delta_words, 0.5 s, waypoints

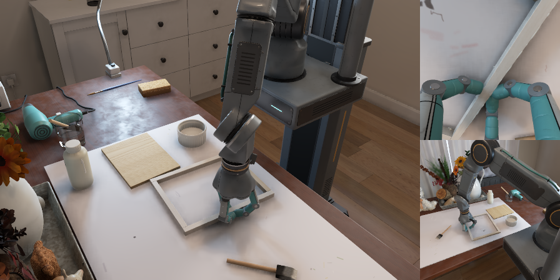R 54 671 627, 0 100 0, 49 0 -87, 8, tips 0 -18 133, 7 7 130, -5 6 131. Camera 676, 0 58 81, 100 0 0

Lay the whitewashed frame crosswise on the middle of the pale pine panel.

R up 36 tipaway 0 close 8t500514491i489491489m510489489
